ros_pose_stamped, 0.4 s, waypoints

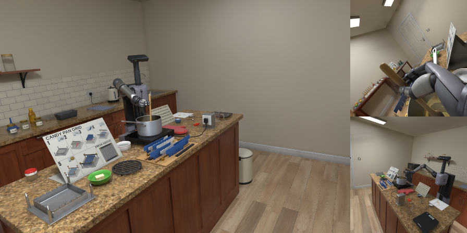R 722 -256 297, 86 50 -5, 50 -86 -4, 10, tips 11 24 105, 18 45 105, 4 47 105, -9 37 46. Base. Camera 2352 -1130 657, -80 54 -26, 58 81 -8
pose: {position: {x: 0.7215, y: -0.2563, z: 0.2965}, orientation: {x: -0.703, y: -0.177, z: -0.661, w: 0.191}}
gripper: {position: 0.0099}
thumb: {thumb_x: 0.0108, thumb_y: 0.0235, thumb_z: 0.1047}
index: {index_x: 0.0184, index_y: 0.0454, index_z: 0.1049}
middle: {middle_x: 0.0039, middle_y: 0.0466, middle_z: 0.1051}
ring: {ring_x: -0.0085, ring_y: 0.0367, ring_z: 0.0465}
base: {forward: 0.0000, left: 0.0000, turn_left: 0.000}

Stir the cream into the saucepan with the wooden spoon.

pose: {position: {x: 0.7516, y: -0.2656, z: 0.2955}, orientation: {x: -0.704, y: -0.177, z: -0.661, w: 0.192}}
gripper: {position: 0.0000}
thumb: {thumb_x: 0.0152, thumb_y: 0.0527, thumb_z: 0.0929}
index: {index_x: 0.0166, index_y: 0.0316, index_z: 0.0984}
middle: {middle_x: 0.0042, middle_y: 0.0336, middle_z: 0.0980}
ring: {ring_x: -0.0085, ring_y: 0.0367, ring_z: 0.0464}
base: {forward: 0.0000, left: -0.0002, turn_left: 0.000}
